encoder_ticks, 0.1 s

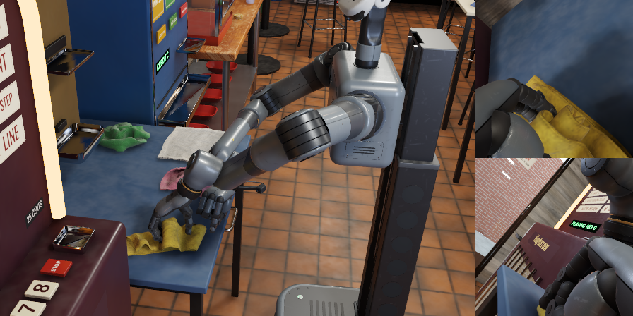R joints 50 23 -71 91 -154 8 -151, 433 257 803, 23 62 -75, 24 71 66, 0, tips 24 43 81, 23 47 124, 6 44 75, -13 40 67. L joints 92 85 -123 124 43 -42 88, 526 275 795, -15 0 -99, -98 -9 15, 52, tips 16 -13 124, 27 -81 125, 6 -81 125, -16 -81 121. Torso joints 573. Base. Camera 279 1497 1705, 6 -87 -48, -100 -9 3
2622,2309,1244,3082,297,2134,325,0,24,43,81,23,47,124,6,44,75,-13,40,67,3090,3011,645,3459,2540,1576,3049,52,16,-13,124,27,-81,125,6,-81,125,-16,-81,121,573,0,0,2048

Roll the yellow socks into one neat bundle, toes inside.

2622,2309,1244,3082,297,2134,325,0,24,44,80,24,46,124,6,44,75,-13,41,67,3088,3008,646,3456,2538,1577,3051,50,17,-15,124,27,-78,125,6,-79,125,-16,-78,121,572,0,0,2048
